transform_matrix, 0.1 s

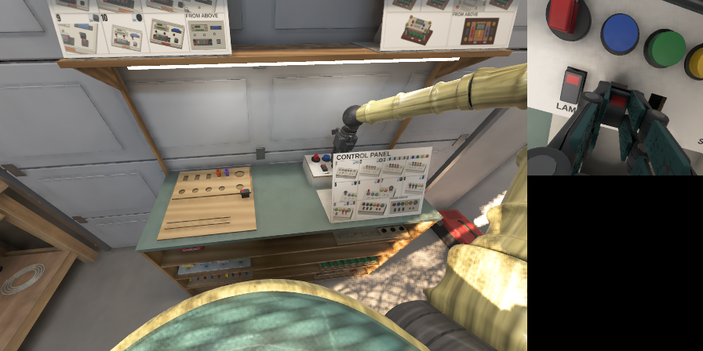R 734 -490 968, 1 1 -100, -7 -100 -1, 21. Base. Head -10 44. Camera 131 -15 1520, 71 -12 -69, -17 -98 0
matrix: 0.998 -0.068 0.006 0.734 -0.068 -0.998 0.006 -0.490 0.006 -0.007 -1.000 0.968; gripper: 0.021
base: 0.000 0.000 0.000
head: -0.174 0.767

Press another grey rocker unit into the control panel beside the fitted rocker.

matrix: 0.998 -0.069 0.007 0.734 -0.069 -0.998 0.008 -0.489 0.007 -0.009 -1.000 0.961; gripper: 0.009
